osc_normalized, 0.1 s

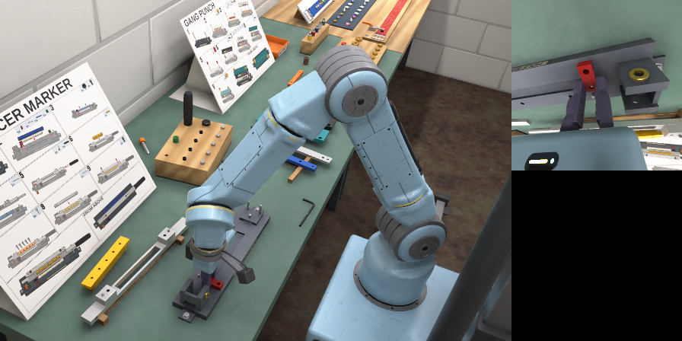R 395 258 891, 0 0 -100, -2 100 0, 15. Base. Camera 85 862 1717, 28 -73 -62, -90 -42 9

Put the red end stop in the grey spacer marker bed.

[0.000, 0.000, 0.000, 0.000, 0.000, 0.000, 0.23, 0.000, 0.000, 0.000]
